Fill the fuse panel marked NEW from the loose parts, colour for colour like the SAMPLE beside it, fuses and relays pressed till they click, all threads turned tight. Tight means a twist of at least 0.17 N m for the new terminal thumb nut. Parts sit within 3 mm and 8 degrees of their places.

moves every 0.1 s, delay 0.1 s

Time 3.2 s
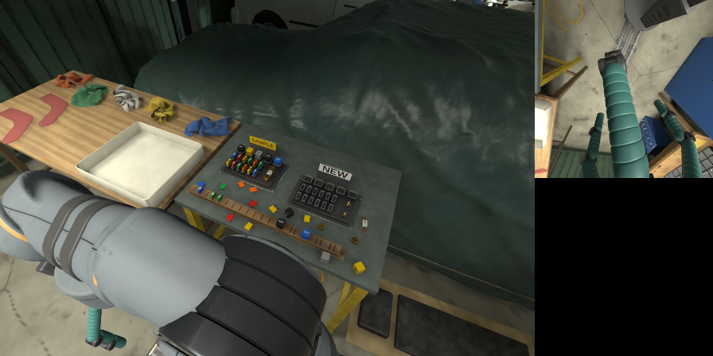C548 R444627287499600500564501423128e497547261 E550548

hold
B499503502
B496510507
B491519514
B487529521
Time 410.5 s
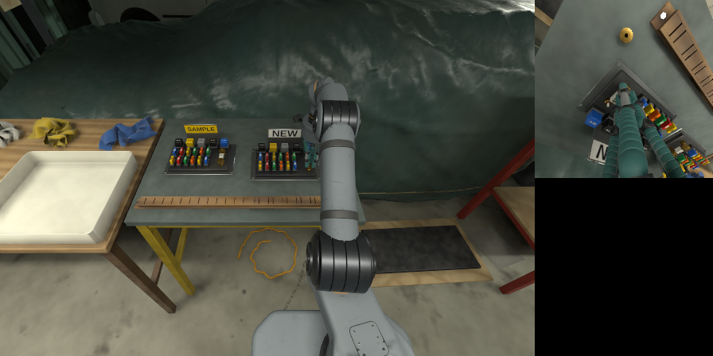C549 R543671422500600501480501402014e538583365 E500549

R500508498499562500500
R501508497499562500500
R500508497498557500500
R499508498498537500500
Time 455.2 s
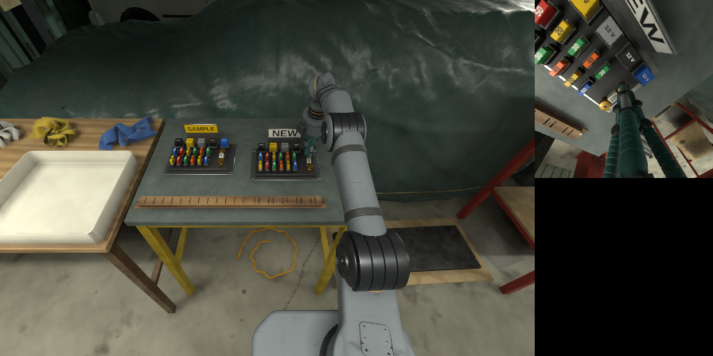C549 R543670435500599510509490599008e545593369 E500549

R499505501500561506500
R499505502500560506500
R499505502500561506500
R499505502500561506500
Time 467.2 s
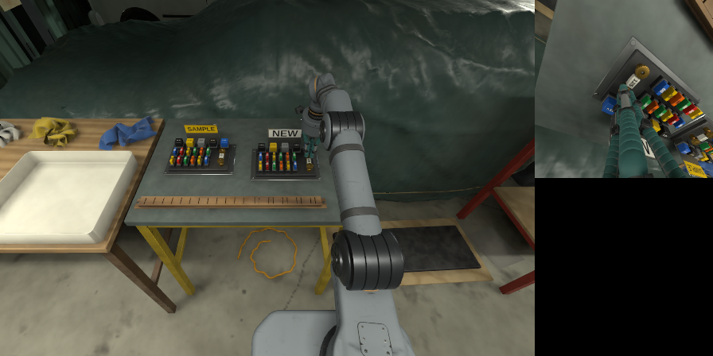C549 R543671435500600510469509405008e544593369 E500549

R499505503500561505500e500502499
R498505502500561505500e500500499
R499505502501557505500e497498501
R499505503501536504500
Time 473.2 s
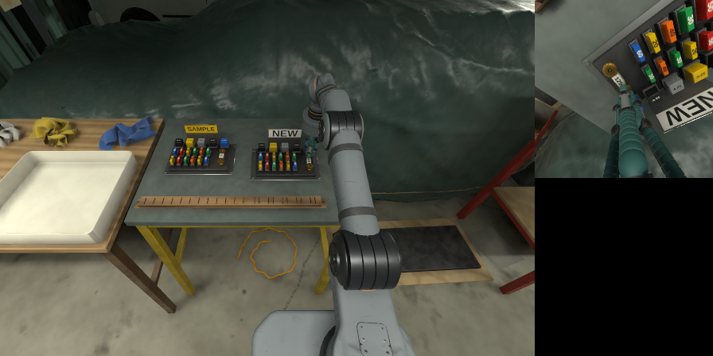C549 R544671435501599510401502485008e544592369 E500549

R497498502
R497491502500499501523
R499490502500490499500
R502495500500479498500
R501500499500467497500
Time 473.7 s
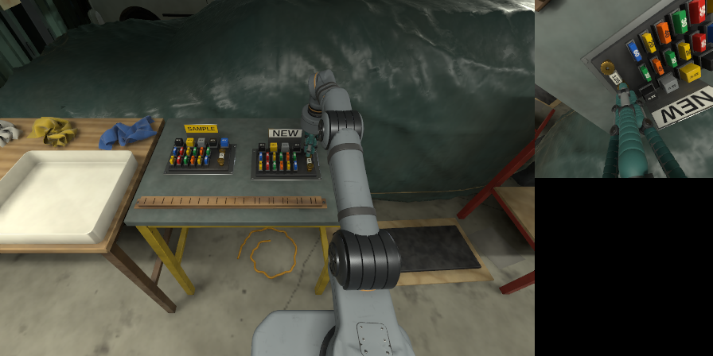C549 R543668435500599510402502479016e543592369 E500549

R500501500500458496500
R499500500500453496500
R500500499500453496500
R501500499500453496500
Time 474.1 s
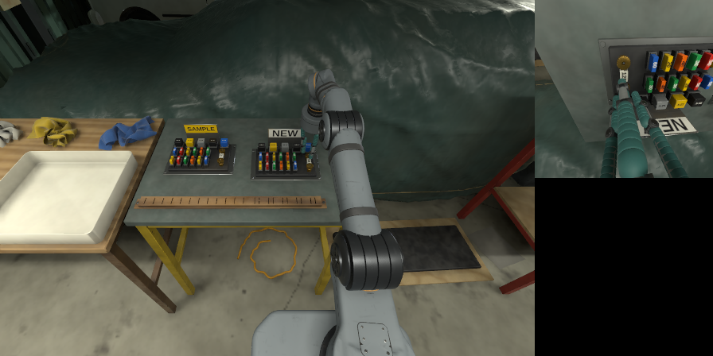C549 R543668435500599510430507429031e544592369 E500549

R500500500500454496500
R500500500500457496500
R499501500500463497500
R500505500500476498500
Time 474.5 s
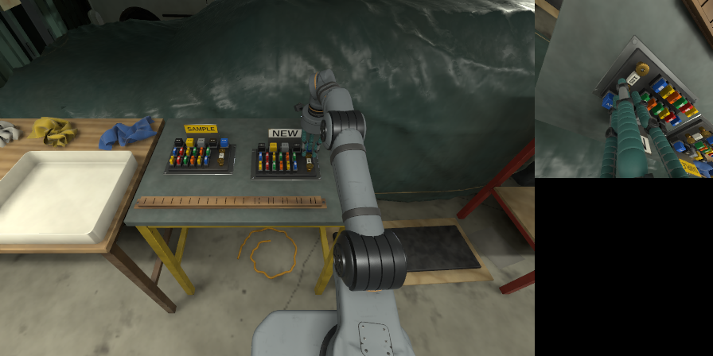C549 R543668435500599510491510401031e545592368 E500549

R500510500
R500512501500498500500
R500509501500500500487
R500505501
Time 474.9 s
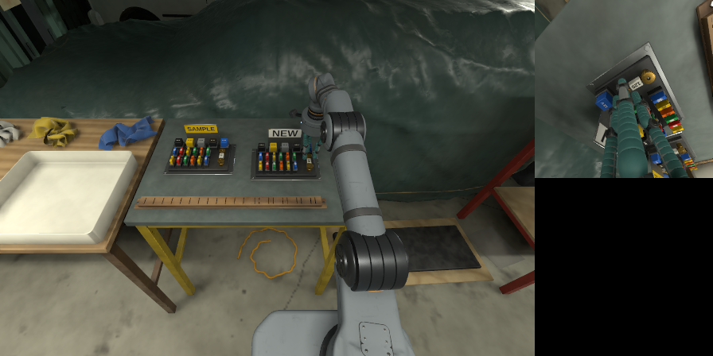C549 R543671435500599510513510401031e545593369 E500549

hold
hold
hold
hold
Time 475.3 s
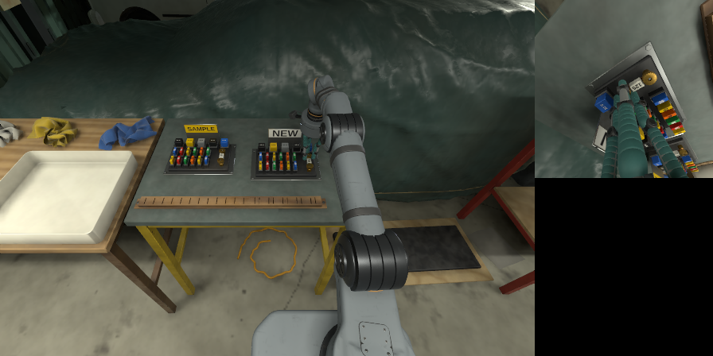C549 R543673435500599510513510401024e545594369 E500549

hold
R501500500500500500490
hold
hold
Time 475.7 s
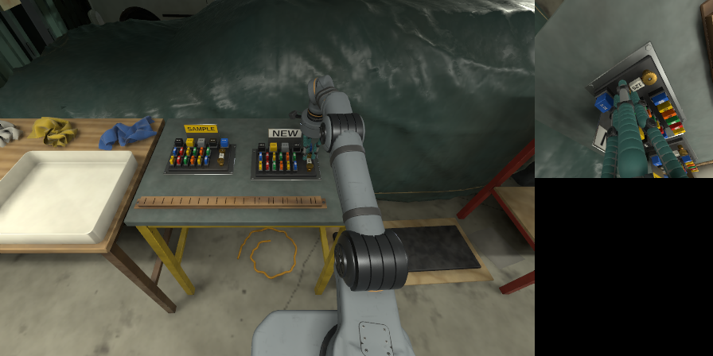C549 R543673435500599510513510401024e545594369 E500549

hold
hold
R501500500500503500500
R501500500500506500500
R501500500500508501500
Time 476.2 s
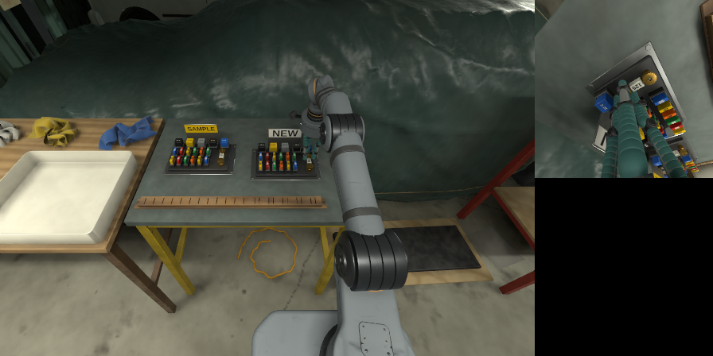C549 R543673435500600510512510401024e545594369 E500549

R501500500500508501500e503502499
R501500500500508501500
R501500500500507501500
hold
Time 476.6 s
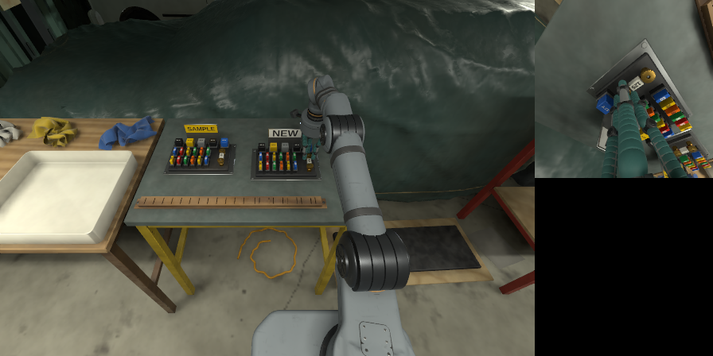C549 R543673435500600510501510400024e545595369 E500549

hold
R501500500501502500510
R501500500501502500507
hold
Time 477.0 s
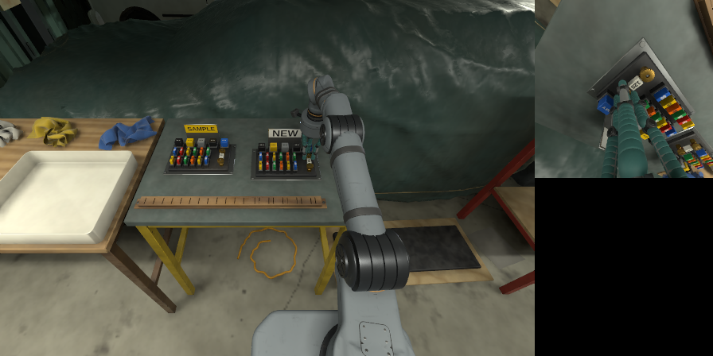C549 R543673435500600510498510401025e545595369 E500549

hold
R498498500
R499489500
R501477500
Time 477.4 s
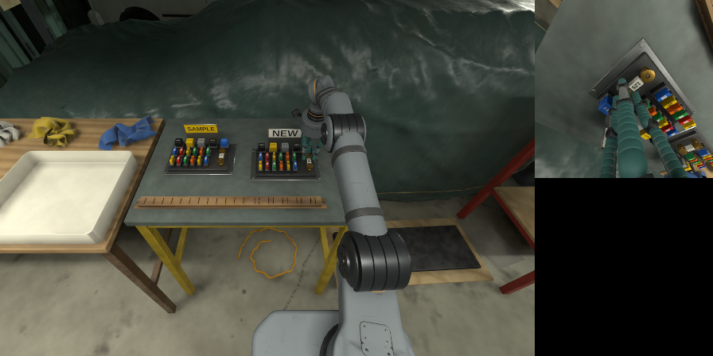C549 R543672435500599510497510401031e545594369 E500549

R506464497
R514456493
R528459486
R539467480499500500540
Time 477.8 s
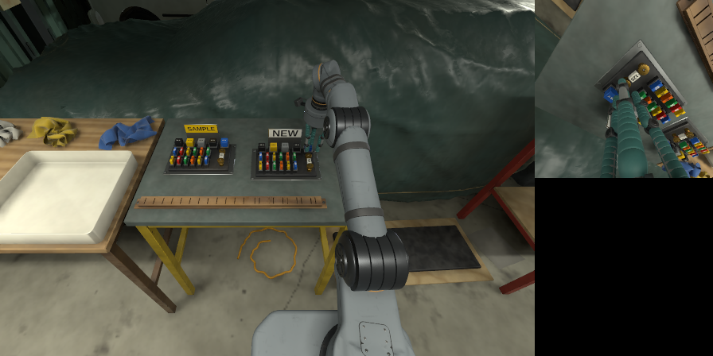C549 R546658434500599511497511401031e547587367 E500549

R545472477499500500540
R542475478499500501540
R530482484499500501540
R519490490499500500534
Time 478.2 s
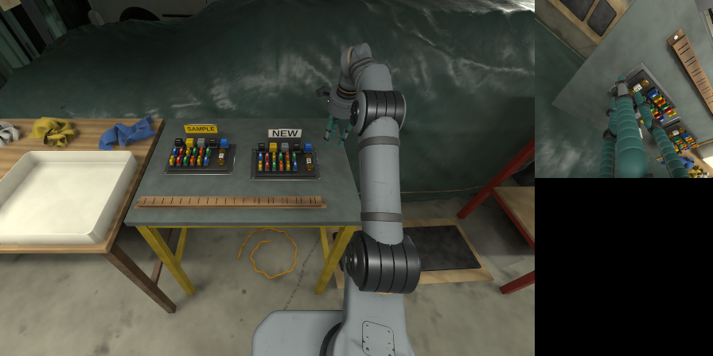C549 R563645425500599511497511401046e558573359 E500549

R508497496
hold
hold
hold
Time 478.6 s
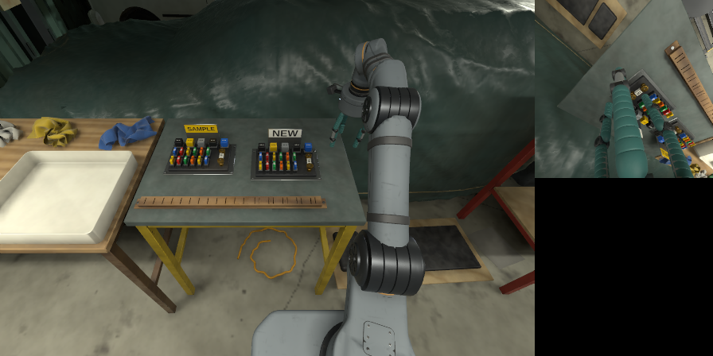C549 R568643423500599510497510401080e561571357 E500549

hold
hold
hold
hold
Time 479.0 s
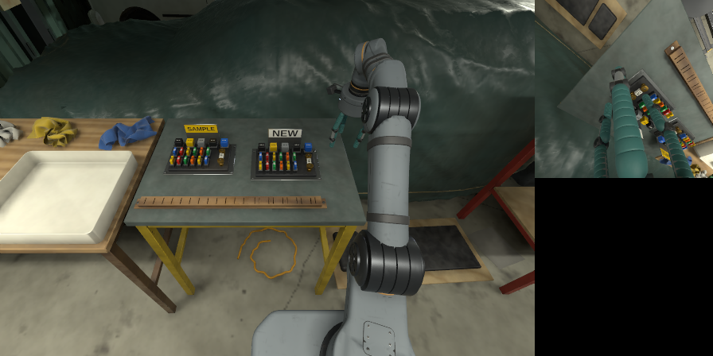C549 R568643423500599510497510401080e561571357 E500549

hold
hold
hold
hold
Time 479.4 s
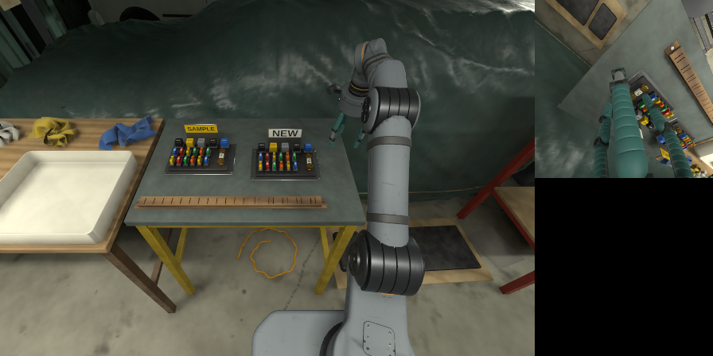C549 R568643423500599510497510401080e561571357 E500549

done
